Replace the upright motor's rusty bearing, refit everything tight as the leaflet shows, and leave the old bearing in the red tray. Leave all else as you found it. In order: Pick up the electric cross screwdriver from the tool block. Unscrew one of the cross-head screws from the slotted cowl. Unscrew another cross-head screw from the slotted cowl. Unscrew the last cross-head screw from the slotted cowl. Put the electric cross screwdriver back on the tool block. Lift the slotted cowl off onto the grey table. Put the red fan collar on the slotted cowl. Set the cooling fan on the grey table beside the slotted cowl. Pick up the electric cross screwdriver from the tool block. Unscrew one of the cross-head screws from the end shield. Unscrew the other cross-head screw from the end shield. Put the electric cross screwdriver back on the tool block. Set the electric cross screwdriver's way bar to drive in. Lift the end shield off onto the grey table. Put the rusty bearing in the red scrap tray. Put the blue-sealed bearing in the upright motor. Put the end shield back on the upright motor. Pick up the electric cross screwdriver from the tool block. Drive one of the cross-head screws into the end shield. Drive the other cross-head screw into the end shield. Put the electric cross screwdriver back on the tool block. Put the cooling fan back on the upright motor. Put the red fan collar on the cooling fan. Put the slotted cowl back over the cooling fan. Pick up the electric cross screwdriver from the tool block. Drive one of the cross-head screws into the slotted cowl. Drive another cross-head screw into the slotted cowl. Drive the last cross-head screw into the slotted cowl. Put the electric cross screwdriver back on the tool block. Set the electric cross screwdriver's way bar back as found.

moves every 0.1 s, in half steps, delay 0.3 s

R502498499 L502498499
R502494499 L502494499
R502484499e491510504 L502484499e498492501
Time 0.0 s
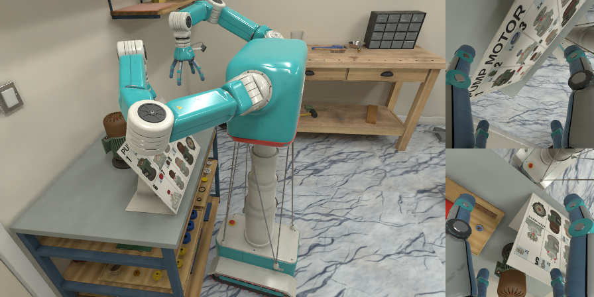C534 R454595521500600500469500405126t500427623i572500623m500572623r428500623e484540586 L432603435500600499530501595126t500573623i573500623m500427623r427500623e454572371

R502472499e487508505 L502472499e498480501
R502462499e487498505 L502462499e498470501
R502452499e491486504 L502452499e499462503
R502444499e492480501 L503444501e497458503
R502446499e494476500 L503446501e497458503
R500454500e496474500 L502454499e498460501
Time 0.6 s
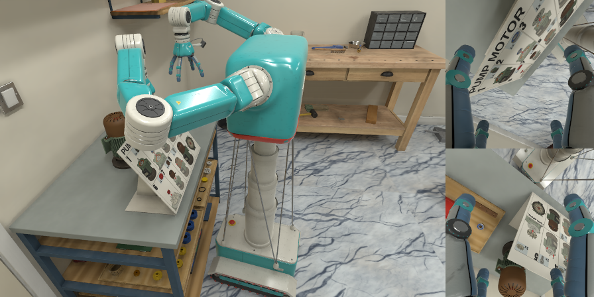C534 R454590521500600500469500405126t500427623i572500623m500572623r428500623e482541587 L432597435500600499530501595126t500573623i573500623m500427623r427500623e454568371

R500460500e496474501 L502460499e500464500
R502458499e496474501 L502460499e500464500
R502456499e496472501 L502456499e500462500
R502456499e496472501 L502456499e500460500
R502456499e496470501 L502456499e500460500
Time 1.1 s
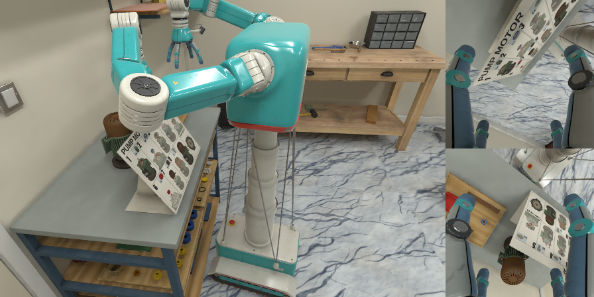C534 R454577521500600500470501405126t500427623i572500623m500572623r428500623e480534587 L432585435500600499530501595126t500573623i573500623m500427623r427500623e454557372

R502456499e496470501 L502456499e500458500
R502454499e496470501 L502454499e500458500
R502454499e496470500 L502454499e500458500
R502452499e496470500 L502452499e498458501
R502454499e496472500 L502454499e498458501
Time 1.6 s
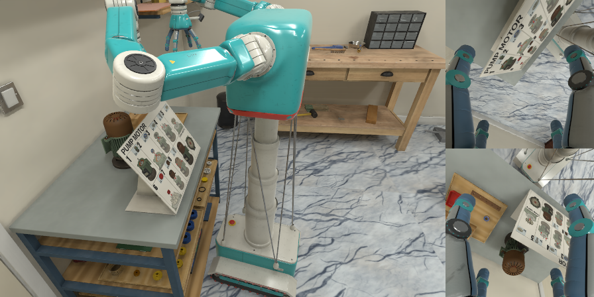C534 R454565521500600501470501405126t500427623i572500623m500572623r428500623e479526587 L432573435500600499530501595126t500573623i573500623m500427623r427500623e454546372

R502462499e496474501 L503462501e500460500
R502472499e496484501 L503472501e502470499
R502484499e496500500 L502484499
hold
hold
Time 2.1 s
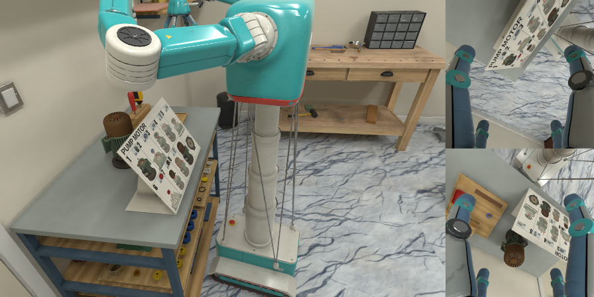C534 R454554521500600501470501405126t500427623i572500623m500572623r428500623e478518586 L432561435500600499530501595126t500573623i573500623m500427623r427500623e453535372

hold
hold
B500500501
B499500505
B497500514
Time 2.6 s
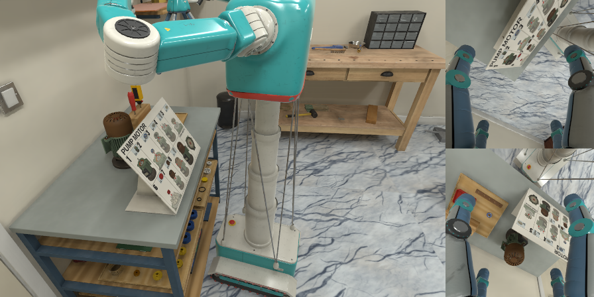C534 R454552521500600501470501405126t500427623i572500623m500572623r428500623e477518586 L432560435500600499530501595126t500573623i573500623m500427623r427500623e454533372

B495500525
B494501535
B492502543
L501498497 B490503552
B489504561
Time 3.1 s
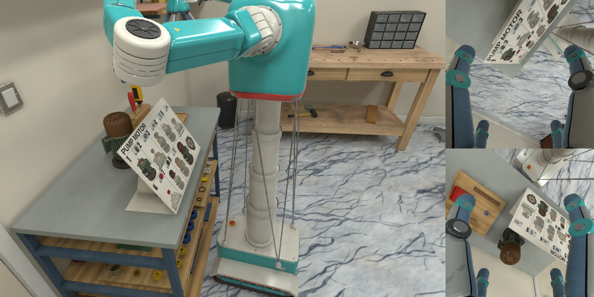C534 R454552517501600501474501403126t500427623i572500623m500572623r428500623e475517584 L436560430501600499525501597126t500573623i573500623m500427623r427500623e459533369

R501498497 B488505571
B487507578
L504498499 B486509585
B485510592
B485512599
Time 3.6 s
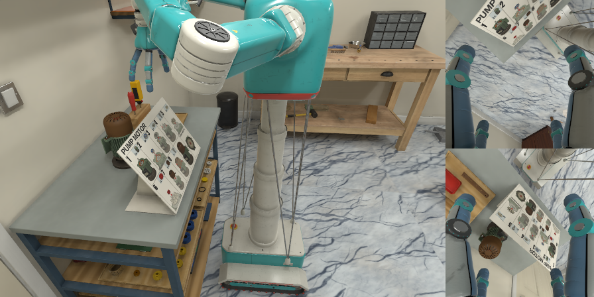C534 R457552501500600501493501400126t500427623i572500623m500572623r428500623e465517572 L456560413501600499507501600126t500573623i573500623m500427623r427500623e488533358

R502498499 B485514603
L502496499 B485516604
R500498500498500501500 B486518606
L502498499500498500500 B488520605
L500498500 B490523603
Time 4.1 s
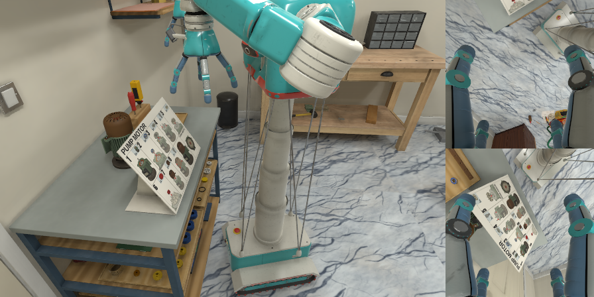C534 R465552481500600501519501402126t500427623i572500623m500572623r428500623e455517552 L487560395501600499481501598126t500573623i573500623m500427623r427500623e532532351

B491524598
B492526591
B494528582
B495530572
B496532555
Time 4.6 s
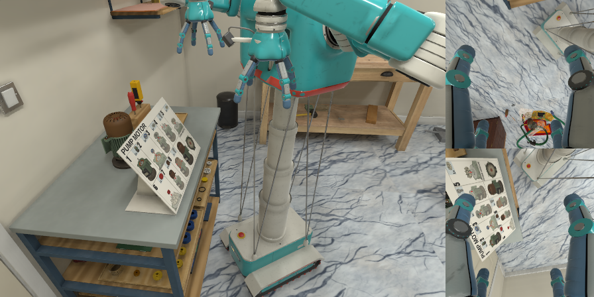C534 R478553462500600500545500411126t500427623i572500623m500572623r428500623e449518528 L522560386501600500454501589126t500573623i573500623m500427623r427500623e578532355

L496498501500502500500 B496533544
R499496503 B498534533
L499498503 B500535521
R503498501 L499498498
hold
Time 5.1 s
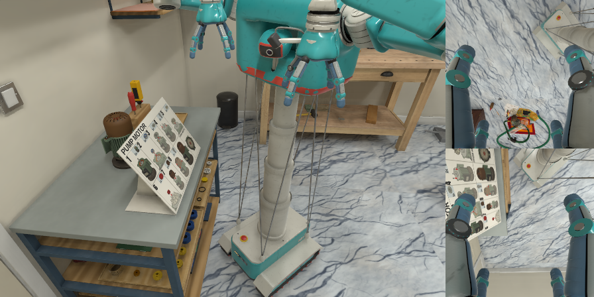C534 R487553451500600500560500420126t500427623i572500623m500572623r428500623e447518509 L544560384501600500440501580126t500573623i573500623m500427623r427500623e607532365

R497498503
hold
hold
hold
hold
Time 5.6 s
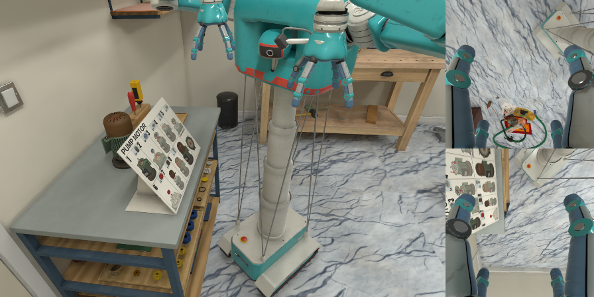C534 R487553449500600500562500422126t500427623i572500623m500572623r428500623e446518505 L546560383501600500437501578126t500573623i573500623m500427623r427500623e612533367

hold
B500500501
B499500508
B496500522
L506496504 B493500540
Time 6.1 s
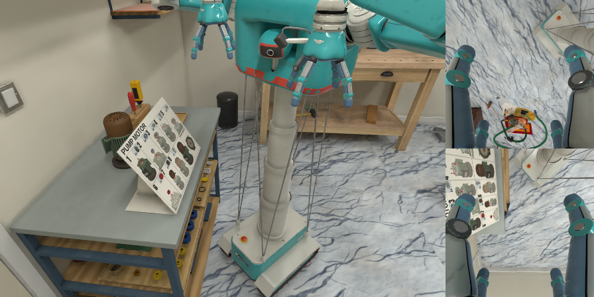C534 R487552449500600500562500422126t500427623i572500623m500572623r428500623e446518506 L546560383501600500438501578126t500573623i573500623m500427623r427500623e611532367

R508496504 L508496505 B491501557
B489502567
L502498499 B488504575
R499498498 B488505581
L502498499 B488507580
